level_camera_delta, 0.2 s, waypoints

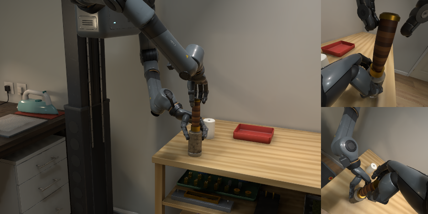R 138 372 1379, -1 100 -1, 37 2 93, 38, tips 17 19 123, 26 73 124, 6 74 124, -15 73 121. L 145 520 1378, 10 72 -69, -99 -1 -16, 46, tips 17 -16 123, 26 -77 125, 6 -80 124, -15 -73 121. Base. Camera 601, 0 28 96, 100 0 0

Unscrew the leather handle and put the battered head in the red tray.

R502498503501558499497t500502500i500499500m500499500r500501500 L500501500500500500485t505453482i499526493m500515496r499506499 B500500500
